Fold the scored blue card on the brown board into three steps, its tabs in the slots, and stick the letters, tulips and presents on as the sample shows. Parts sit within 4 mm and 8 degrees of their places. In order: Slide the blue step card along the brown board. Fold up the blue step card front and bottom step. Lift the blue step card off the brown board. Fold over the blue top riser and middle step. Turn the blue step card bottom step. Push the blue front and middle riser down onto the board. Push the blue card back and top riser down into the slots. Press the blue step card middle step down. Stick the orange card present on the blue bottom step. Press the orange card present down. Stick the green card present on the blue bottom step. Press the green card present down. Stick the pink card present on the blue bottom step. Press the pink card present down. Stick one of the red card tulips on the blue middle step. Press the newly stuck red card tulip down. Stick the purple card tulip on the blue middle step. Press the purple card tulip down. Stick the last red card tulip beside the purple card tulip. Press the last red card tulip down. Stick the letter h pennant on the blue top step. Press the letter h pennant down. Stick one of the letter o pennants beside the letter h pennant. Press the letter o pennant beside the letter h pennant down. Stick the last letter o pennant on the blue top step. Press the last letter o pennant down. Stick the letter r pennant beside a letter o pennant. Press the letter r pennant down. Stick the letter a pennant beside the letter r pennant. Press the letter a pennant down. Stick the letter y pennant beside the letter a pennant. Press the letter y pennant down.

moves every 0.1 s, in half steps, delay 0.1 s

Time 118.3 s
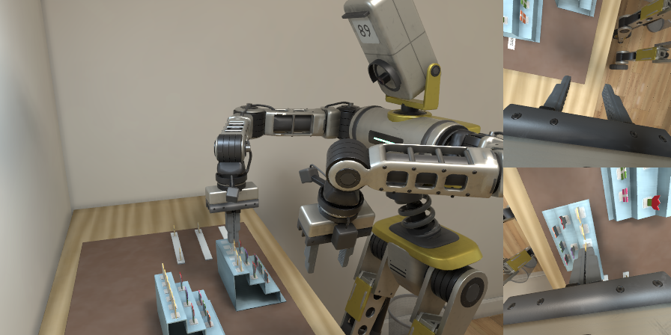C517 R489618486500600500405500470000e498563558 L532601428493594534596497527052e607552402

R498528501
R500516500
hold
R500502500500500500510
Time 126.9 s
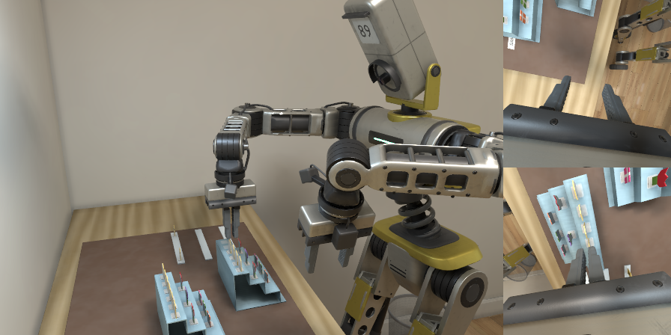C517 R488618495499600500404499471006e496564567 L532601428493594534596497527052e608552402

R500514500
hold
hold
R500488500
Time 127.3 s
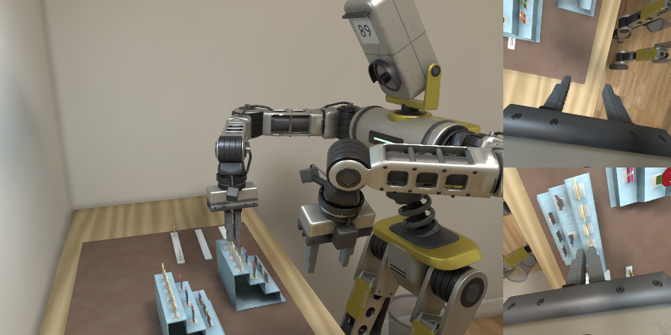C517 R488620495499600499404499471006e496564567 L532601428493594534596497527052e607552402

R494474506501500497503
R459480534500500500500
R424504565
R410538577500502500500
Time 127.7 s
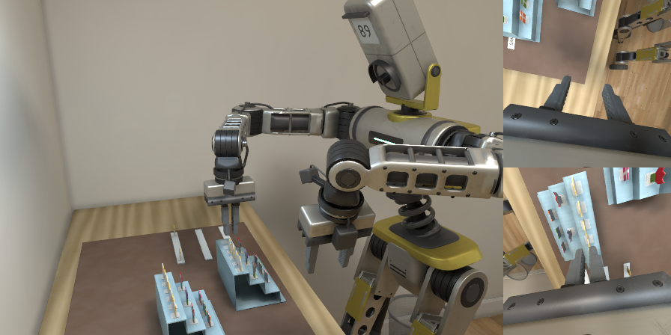C517 R480617501499600500404499471009e496563572 L532601428493594534596497527052e608552402

R414562573499502498504
R417572569500502500500
R417572569501502502503e501526522
R413560574
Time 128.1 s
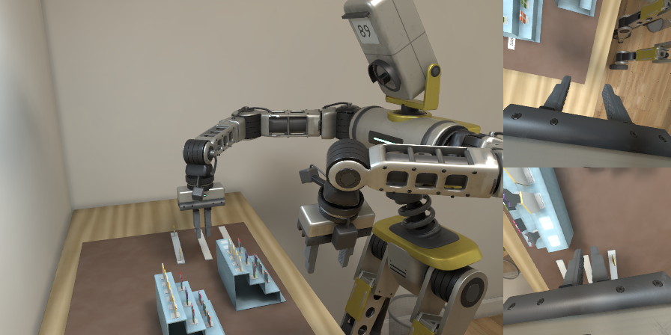C517 R462632517500600500404500472016e496570580 L532601428493594534596497527052e608552402

R416544572500502500500
R447524545
R481508515
hold
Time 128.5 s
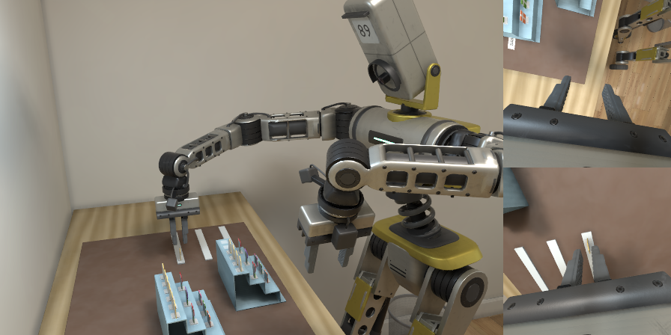C517 R450638527501600500404501473016e496573581 L532601428493594534596497527052e608552402

hold
hold
hold
R501498497
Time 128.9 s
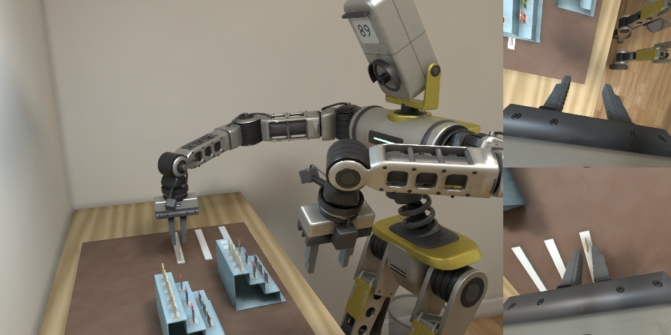C517 R450638527500600500404500473016e496572581 L532601428493594534596497527052e608552402

hold
hold
hold
R501522502
R499542503
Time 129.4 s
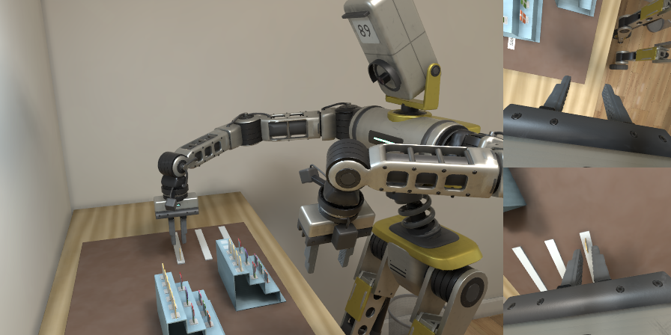C517 R450638526500600500404500473016e496573581 L532601428493594534596497527052e607552402

R499538503
R500520500
hold
R501502502500500500484
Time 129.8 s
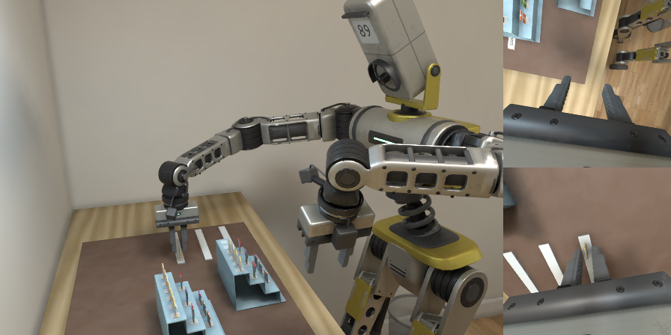C517 R450644527500600500404500473016e497576580 L532601428493594534596497527052e607552402

hold
hold
hold
hold
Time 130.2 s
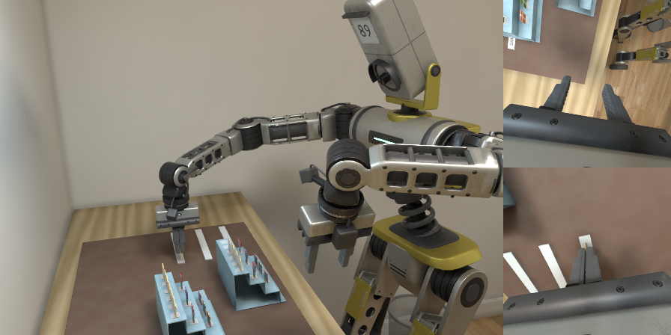C517 R450644527500600500404500473000e497576580 L532601428493594534596497527052e607552402

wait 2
R500468500
R506438494
R535438472
R568456449500498500500
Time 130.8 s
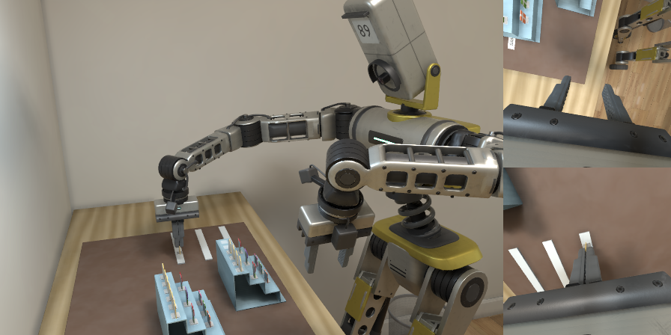C517 R451636526500600500404500473000e496571582 L532601428493594534596497527052e607552402

R579454440
R577444441500498500500
R574438443
R575440442
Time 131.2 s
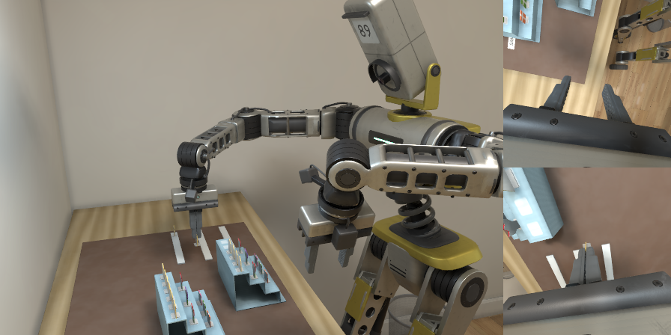C517 R468625514499600500404499472000e496566579 L532601428493594534596497527052e607552402

R578456438499498498500
R576476439e500480459
R549492461500498500500
hold
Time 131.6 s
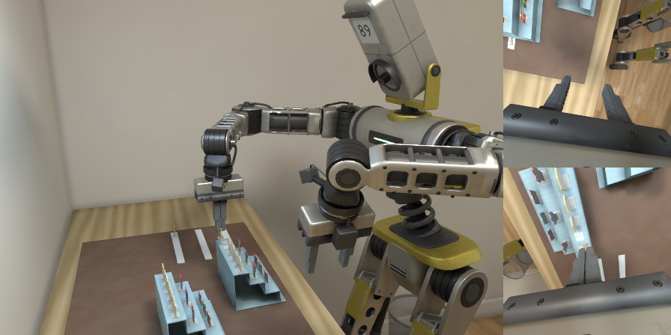C517 R483617501499600499404499471000e496562572 L532601428494594534596497527052e607552402

hold
hold
R500500500
hold
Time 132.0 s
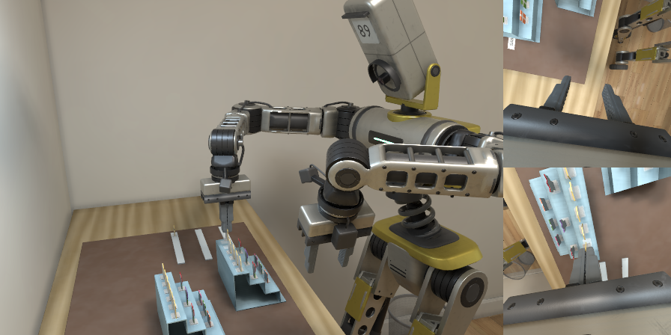C517 R484617501499600499404499470000e496562572 L532601428493594534596497527052e607552402

R500508500
R500524500
R502530499
R502522499
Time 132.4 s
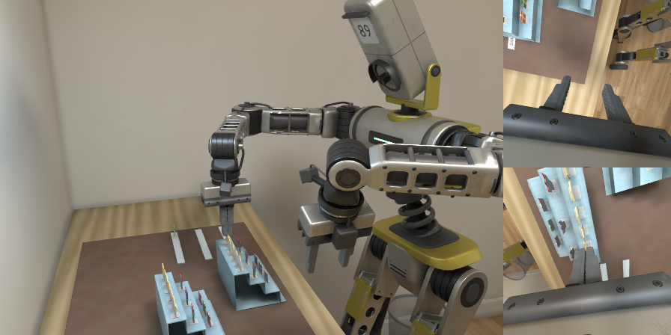C517 R484622501500600499404499470000e496564572 L532601428493594534596497527052e608552402

R500510500
R500504500
R500502500500500500510
R500502500500500500508
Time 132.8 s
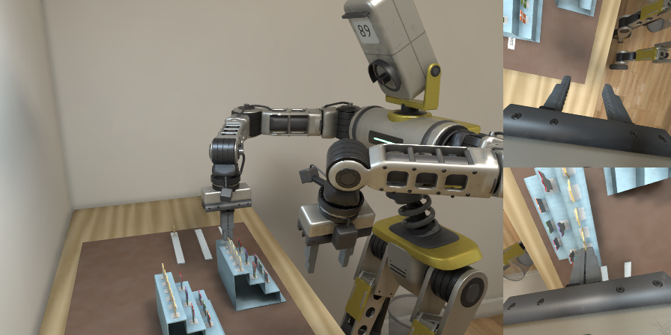C517 R484623501499600499404499470008e496565572 L532601428493594534596497527052e608552402

hold
R500500500
R500490500
R500472500
